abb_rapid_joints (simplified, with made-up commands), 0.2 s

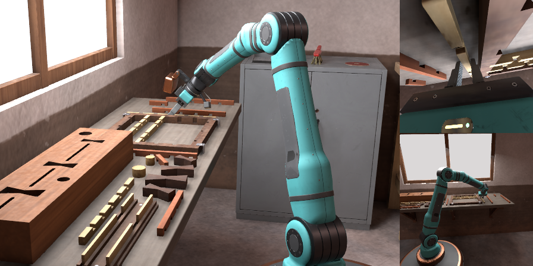R joints 65 17 98 45 49 -82, 517 -689 20, 63 -10 -77, 15 99 0, 21. Camera 369 1407 546, 2 -96 -28, -100 -2 1
MoveAbsJ [64.8,17.4,98.4,45.1,48.8,-82.1], v10, fine, tool0;
g_MoveTo 20.5;

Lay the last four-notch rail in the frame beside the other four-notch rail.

MoveAbsJ [64.8,17.4,98.4,45.0,48.9,-82.0], v10, fine, tool0;
g_MoveTo 0.0;
